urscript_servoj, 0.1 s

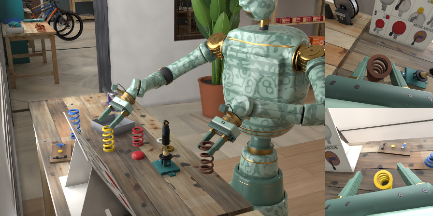R joints 47 45 -43 87 41 -62 -121, 657 -357 134, 79 -9 -60, -11 -99 1, 90. L joints 64 42 -71 107 44 -71 -103, 599 156 167, 78 -18 -60, -23 -97 -1, 51. Torso joints 386. Base. Camera 1531 946 745, -64 -69 -33, -73 68 -1
servoj([0.8144, 0.7797, -0.7481, 1.5243, 0.7130, -1.0879, -2.1040]) # right
rq_move(47) # right
servoj([1.1115, 0.7332, -1.2374, 1.8652, 0.7717, -1.2311, -1.7975]) # left
rq_move(138) # left
set_torso([0.386])
set_base([0.000, 0.000, 0.0000])

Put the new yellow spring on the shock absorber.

servoj([0.8071, 0.7773, -0.7508, 1.5146, 0.7016, -1.0714, -2.1062]) # right
rq_move(93) # right
servoj([1.1119, 0.7338, -1.2368, 1.8675, 0.7716, -1.2328, -1.7964]) # left
rq_move(161) # left
